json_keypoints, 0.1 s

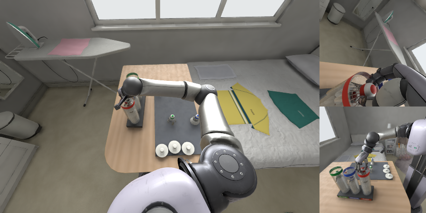R 494 23 269, 2 2 -100, 92 39 2, 22, tips 13 21 105, 19 56 105, 5 55 106, -9 34 53. Base. Head -21 57. Camera 116 -26 735, 50 -19 -84, -36 -93 0
{"arm": {"points": [491.9, 21.0, 389.3, 474.6, 14.5, 268.9, 513.5, 31.1, 269.8], "thumb": [12.6, 20.8, 104.9], "index": [19.5, 55.8, 105.3], "middle": [5.0, 55.4, 105.8], "ring": [-8.6, 33.8, 53.2]}, "base": [0.0, 0.0, 0.000], "head": [-0.363, 1.003]}

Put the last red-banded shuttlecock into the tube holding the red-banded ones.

{"arm": {"points": [491.7, 20.4, 395.7, 473.1, 13.3, 275.2, 514.7, 31.0, 276.3], "thumb": [12.6, 18.8, 104.9], "index": [19.4, 58.8, 105.3], "middle": [5.0, 57.4, 105.8], "ring": [-8.6, 33.8, 53.7]}, "base": [-0.3, -0.2, 0.000]}
